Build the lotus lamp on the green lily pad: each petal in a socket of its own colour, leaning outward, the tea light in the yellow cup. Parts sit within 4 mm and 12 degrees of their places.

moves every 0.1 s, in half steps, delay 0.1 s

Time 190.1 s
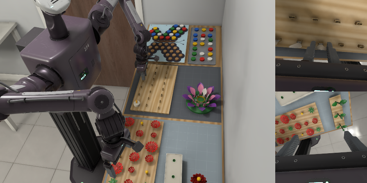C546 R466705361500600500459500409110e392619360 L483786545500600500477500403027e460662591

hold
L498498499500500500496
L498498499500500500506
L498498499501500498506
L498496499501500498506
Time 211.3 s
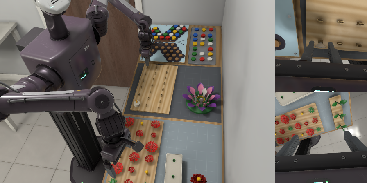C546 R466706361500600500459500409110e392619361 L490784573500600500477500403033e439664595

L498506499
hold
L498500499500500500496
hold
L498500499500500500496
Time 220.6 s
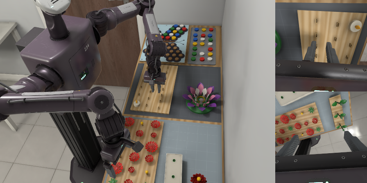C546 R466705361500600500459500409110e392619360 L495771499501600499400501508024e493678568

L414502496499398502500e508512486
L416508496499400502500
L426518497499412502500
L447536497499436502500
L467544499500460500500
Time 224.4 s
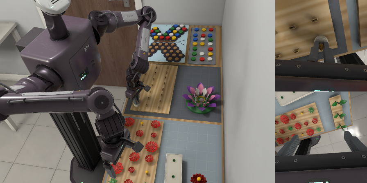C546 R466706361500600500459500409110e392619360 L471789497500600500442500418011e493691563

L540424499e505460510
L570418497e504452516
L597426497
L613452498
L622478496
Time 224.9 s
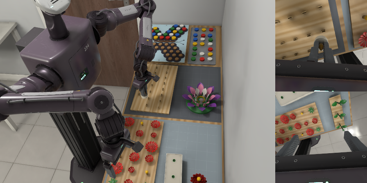C546 R466705361500600500459500409110e392619360 L486770497500600500442500418011e494680567

L624492497
L622498496
L623500494e528492462
L623498494
L622498496
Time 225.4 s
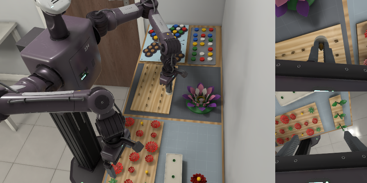C546 R466706361500600500459500409110e392619360 L521767496499600500442499418011e498677562

L622498496
L616498496
L605500497
L578500498e525490434
L551500498e514482452
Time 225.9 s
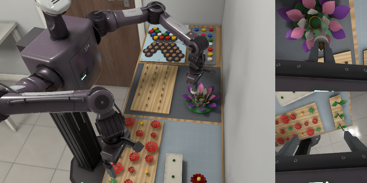C546 R466706361500600500459500409110e392619360 L554767494499600500442499419011e506677546

L525500501e509486469
L506502502
hold
hold
hold
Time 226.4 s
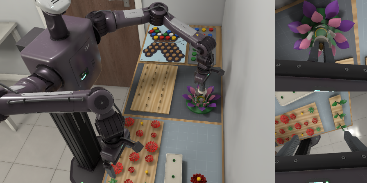C546 R466705361500600500459500409110e391619360 L562768494500600500442500419011e508674539

L498506501
L498516501
L496526501
L496534501499500498500
L498540501
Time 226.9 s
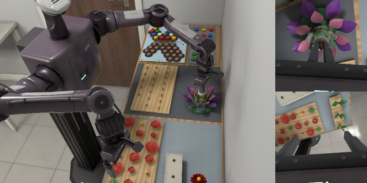C546 R466706361500600500459500409110e392619360 L562773494500600500442500418011e508676539

L498540501
L498534499
L498528499
L498522501
L498516501
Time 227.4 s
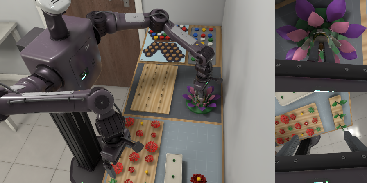C546 R466706361500600500459500409110e391619360 L562783494501600499442500418011e508681536

L496510501
L496508501
hold
hold
L499498502500500500505
hold
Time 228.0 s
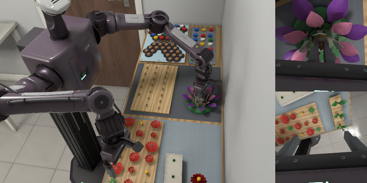C546 R466706361500600500459500409110e391619360 L561785494501600499442500418011e508683536

hold
hold
hold
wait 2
L496494499
L496486499
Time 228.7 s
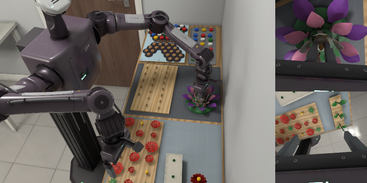C546 R466706361500600500459500409110e392619360 L562785494501600499442500418016e508683535

L498464501
L498442501500500500540e504470507
L498424501500500500540e503460511
L495410503500500500540e502458515
L487404502500500500540e499444518
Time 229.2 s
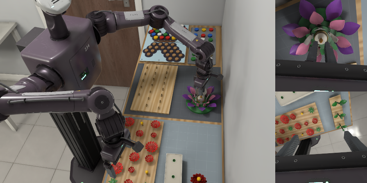C546 R466706361500600500459500409110e391619360 L562773494501600499442500418021e508676539

Re506500500 L474406505500500500540e496432522
L449418512502500501540e485430537
L430436517501500502540e479442544
L441462516499500502531e482466534
L464482510e492484514
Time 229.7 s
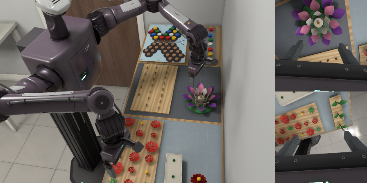C546 R466706361500600500459500409110e391619360 L552750496501600500442500418093e504659550

L484494504e497490503
L496498501e502496494
hold
hold
hold
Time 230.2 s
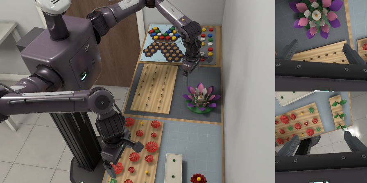C546 R466706360500600500459500409110e392619360 L547748497501600499442500418110e503656553

hold
hold
hold
hold
hold
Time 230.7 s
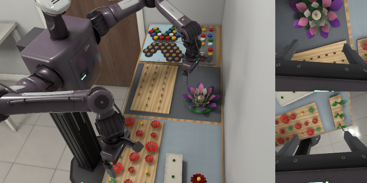C546 R466706361500600500459500409110e392619360 L547748497501600499442500418110e503657553

hold
hold
hold
hold
hold
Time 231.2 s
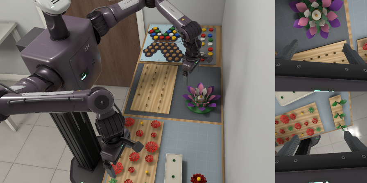C546 R466706361500600500459500409110e392619360 L547748497501600499442500419110e503657553

hold
hold
hold
hold
hold
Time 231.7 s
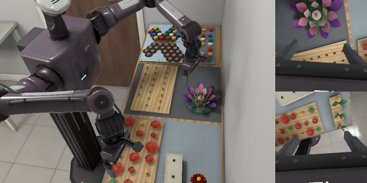C546 R466706361500600500459500409110e392619360 L547748497501600499442500419110e503657553

done
